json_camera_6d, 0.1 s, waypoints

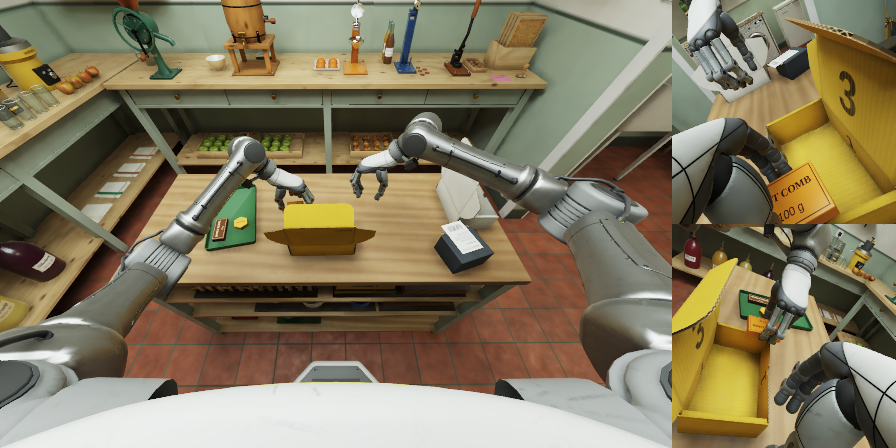R 99 -92 694, -1 72 69, -93 -26 26, 40, tips 14 22 134, 25 79 135, 7 79 135, -11 80 132. L -133 -47 742, 1 71 70, -99 10 -8, 51, tips 13 -15 134, 25 -83 135, 7 -83 135, -11 -46 60. Base. Head 0 52. Camera 1475, 0 -61 -79
{"right": {"position": [0.099, -0.092, 0.694], "rotation": [-0.367, 0.643, -0.672, -0.930, -0.263, 0.256], "gripper": 0.040, "thumb": [0.014, 0.022, 0.134], "index": [0.025, 0.079, 0.135], "middle": [0.007, 0.079, 0.135], "ring": [-0.011, 0.080, 0.132]}, "left": {"position": [-0.133, -0.047, 0.742], "rotation": [0.124, 0.694, -0.709, -0.992, 0.097, -0.078], "gripper": 0.051, "thumb": [0.013, -0.015, 0.134], "index": [0.025, -0.083, 0.135], "middle": [0.007, -0.083, 0.135], "ring": [-0.011, -0.046, 0.060]}, "base": [0.000, 0.000, 0.000], "head": [0.001, 0.909]}

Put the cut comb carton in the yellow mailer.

{"right": {"position": [0.100, -0.092, 0.695], "rotation": [-0.358, 0.647, -0.673, -0.933, -0.260, 0.247], "gripper": 0.040, "thumb": [0.013, 0.022, 0.134], "index": [0.025, 0.078, 0.135], "middle": [0.007, 0.079, 0.135], "ring": [-0.011, 0.081, 0.132]}, "left": {"position": [-0.105, -0.038, 0.730], "rotation": [-0.152, 0.684, -0.714, -0.988, -0.124, 0.092], "gripper": 0.037, "thumb": [0.014, -0.028, 0.132], "index": [0.025, -0.077, 0.135], "middle": [0.007, -0.076, 0.134], "ring": [-0.011, -0.045, 0.061]}, "base": [0.000, 0.000, 0.000], "head": [0.000, 0.906]}
